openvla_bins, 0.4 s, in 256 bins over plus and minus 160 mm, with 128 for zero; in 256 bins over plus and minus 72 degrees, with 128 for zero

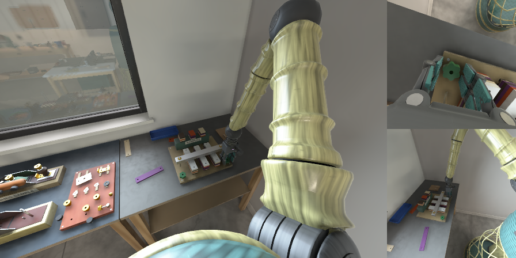R 213 190 913, 0 77 63, -93 23 -28, 48. Base. Camera 757, 0 -77 -63

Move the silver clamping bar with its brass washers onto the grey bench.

129 110 113 128 128 128 127 128 128 128
